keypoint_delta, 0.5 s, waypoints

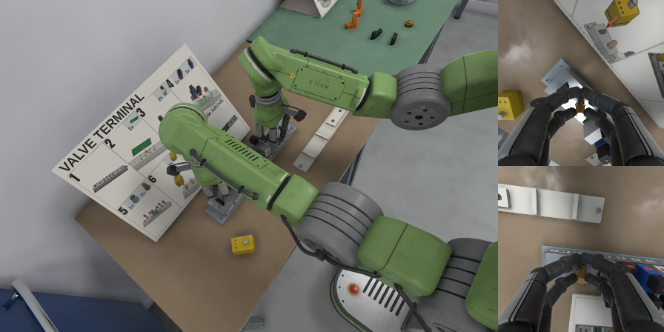R -45 638 442, 0 100 0, -49 0 -87, 0, tips 18 -7 146, 18 6 146, -18 13 147, -18 -14 147. L -190 638 303, 0 100 0, -13 0 99, 0, tips 18 6 146, 18 -8 146, -18 -14 146, -18 13 146. Base. Camera 699, -16 86 48, 98 18 0

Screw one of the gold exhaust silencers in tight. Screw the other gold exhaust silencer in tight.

R502500512483501520517501482t500491501i500511501m500502500r500498500 L506500489476501504524501496t500510501i500492501m500499501r500502500 B500500500
